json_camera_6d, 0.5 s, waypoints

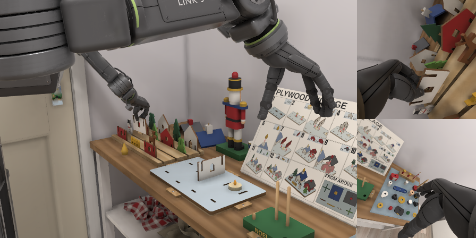R 182 -12 623, 3 96 27, 98 -9 19, 81, tips 13 -10 103, 18 89 104, 3 90 105, -11 90 102, -24 88 86. L -157 -3 1563, -18 75 64, -85 21 -49, 1, tips 13 -32 104, 20 -46 105, 4 -45 105, -8 -35 48, -18 -34 44. Base. Camera 1280, -4 -96 -27
{"right": {"position": [0.182, -0.012, 0.623], "rotation": [-0.206, -0.257, 0.944, 0.978, -0.087, 0.190], "gripper": 0.081, "thumb": [0.013, -0.010, 0.103], "index": [0.018, 0.089, 0.104], "middle": [0.003, 0.090, 0.105], "ring": [-0.011, 0.090, 0.102], "little": [-0.024, 0.088, 0.086]}, "left": {"position": [-0.157, -0.003, 1.563], "rotation": [0.496, 0.632, -0.595, -0.849, 0.208, -0.486], "gripper": 0.001, "thumb": [0.013, -0.032, 0.104], "index": [0.020, -0.046, 0.105], "middle": [0.004, -0.045, 0.105], "ring": [-0.008, -0.035, 0.048], "little": [-0.018, -0.034, 0.044]}, "base": [0.000, 0.000, 0.000]}

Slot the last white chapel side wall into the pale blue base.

{"right": {"position": [0.182, -0.012, 0.622], "rotation": [-0.206, -0.255, 0.945, 0.978, -0.086, 0.190], "gripper": 0.081, "thumb": [0.013, -0.010, 0.103], "index": [0.018, 0.089, 0.104], "middle": [0.003, 0.090, 0.105], "ring": [-0.011, 0.090, 0.102], "little": [-0.024, 0.088, 0.086]}, "left": {"position": [-0.158, -0.053, 1.549], "rotation": [0.492, 0.636, -0.594, -0.849, 0.202, -0.487], "gripper": 0.000, "thumb": [0.014, -0.047, 0.099], "index": [0.018, -0.038, 0.102], "middle": [0.004, -0.038, 0.101], "ring": [-0.008, -0.034, 0.048], "little": [-0.018, -0.034, 0.044]}, "base": [0.000, 0.000, 0.000]}
